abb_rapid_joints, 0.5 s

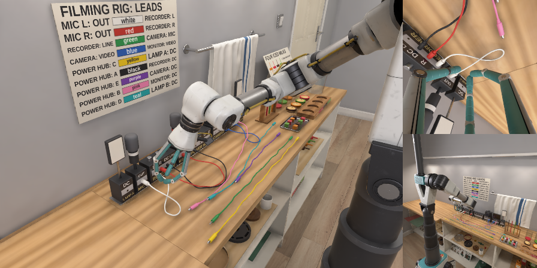R joints 50 23 -86 107 31 -76 -29, 542 71 90, 36 19 -91, -41 91 3, 16, tips 0 -29 199, 6 3 199, -6 3 199. Torso joints 465. Base. Camera 48 555 600, 52 -72 -46, -81 -59 0
MoveAbsJ [49.8,22.9,-85.6,106.6,31.0,-75.8,-28.6], vmax, fine, tool0;
g_MoveTo 15.7;
Set_thumb [0.0,-29.1,199.2];
Set_index [5.9,3.3,199.4];
Set_middle [-6.1,3.3,199.4];
Set_torso [464.9];
Set_base [0.0,0.0,0.0];

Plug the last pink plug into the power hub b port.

MoveAbsJ [61.5,22.6,-92.3,106.3,58.8,-79.5,-71.0], vmax, fine, tool0;
g_MoveTo 14.8;
Set_thumb [0.0,-28.9,199.4];
Set_index [5.8,2.9,200.0];
Set_middle [-4.8,3.0,200.0];
Set_base [-0.1,0.1,0.0];
